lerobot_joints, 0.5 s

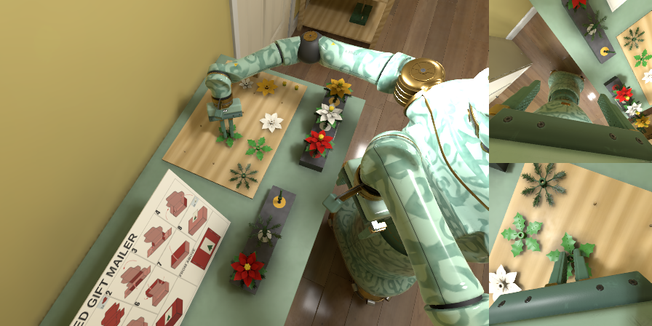R joints 93 55 -86 61 -99 94 -112, 608 -404 778, 2 37 -93, 100 -7 0, 14. L joints 137 18 -84 102 -99 122 -133, 412 28 1071, 0 0 -100, 0 -100 0, 110. Torso joints 184. Base. Camera 658 184 1696, -7 -45 -89, -97 24 -4
{"right_j1.pos": 93.4, "right_j2.pos": 54.9, "right_j3.pos": -85.7, "right_j4.pos": 60.7, "right_j5.pos": -99.4, "right_j6.pos": 93.6, "right_j7.pos": -112.4, "right_grip.pos": 12, "left_j1.pos": 137.3, "left_j2.pos": 17.9, "left_j3.pos": -83.6, "left_j4.pos": 102.1, "left_j5.pos": -99.0, "left_j6.pos": 121.7, "left_j7.pos": -133.5, "left_grip.pos": 100, "t1.pos": 184.3, "forward.pos": 0.0, "left.pos": 0.0, "turn_left.pos": 0.0}

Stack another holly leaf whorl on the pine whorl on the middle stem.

{"right_j1.pos": 99.8, "right_j2.pos": 56.2, "right_j3.pos": -84.6, "right_j4.pos": 74.9, "right_j5.pos": -102.8, "right_j6.pos": 97.7, "right_j7.pos": -99.4, "right_grip.pos": 9, "left_j1.pos": 137.3, "left_j2.pos": 17.9, "left_j3.pos": -83.6, "left_j4.pos": 102.1, "left_j5.pos": -99.0, "left_j6.pos": 121.7, "left_j7.pos": -133.5, "left_grip.pos": 100, "t1.pos": 184.4, "forward.pos": 0.0, "left.pos": 0.1, "turn_left.pos": 0.0}
